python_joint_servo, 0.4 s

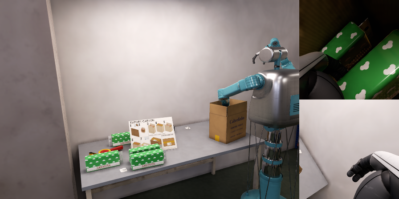R joints 103 45 -36 104 85 -115 34, 400 -243 1497, 8 3 -100, 94 34 9, 78, tips 15 0 124, 21 93 125, 4 93 125. L joints 67 10 -102 58 84 -68 -118, 477 101 903, 48 11 -87, 85 18 49, 54, tips 15 -13 124, 22 -82 125, 4 -82 125. Torso joints 480. Base. Camera -1096 1491 1607, 92 -34 -21, -36 -93 -5
right.servo_j([1.794, 0.785, -0.631, 1.814, 1.488, -2.009, 0.600])
right.gripper.move(0.078)
right.move_thumb(0.015, 0.000, 0.124)
right.move_index(0.021, 0.093, 0.125)
right.move_middle(0.004, 0.093, 0.125)
left.servo_j([1.177, 0.181, -1.776, 1.014, 1.464, -1.181, -2.051])
left.gripper.move(0.054)
left.move_thumb(0.015, -0.013, 0.124)
left.move_index(0.022, -0.082, 0.125)
left.move_middle(0.004, -0.082, 0.125)
torso.move(0.480)
base.move(0.000, 0.000, 0.000)

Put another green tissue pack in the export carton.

right.move_middle(0.004, 0.092, 0.125)
left.servo_j([1.111, 0.109, -1.765, 0.835, 1.460, -1.139, -2.151])
left.gripper.move(0.039)
left.move_thumb(0.018, -0.041, 0.119)
left.move_index(0.021, -0.063, 0.122)
left.move_middle(0.004, -0.070, 0.122)
